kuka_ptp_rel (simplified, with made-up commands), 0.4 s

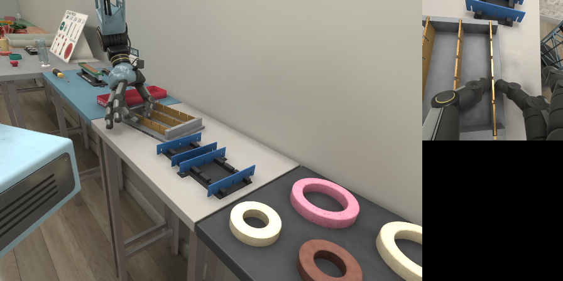R joints -3 54 19 92 -39 76 -111, 658 58 919, -36 -52 -78, -88 47 9, 8, tips 0 -17 176, 30 95 176, 0 14 178, -30 96 176. Torso joints 567. Camera -64 -345 1262, 87 19 -46, 26 -96 8

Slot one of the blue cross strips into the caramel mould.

PTP_REL {A1 0.71, A2 -2.64, A3 0.47, A4 0.67, A5 1.27, A6 1.49, A7 -0.62}
GRIP(10.7)
SET_index({index_x 0.0, index_y 20.7, index_z -13.3})
SET_ring({ring_x 0.0, ring_y 18.8, ring_z -12.5})
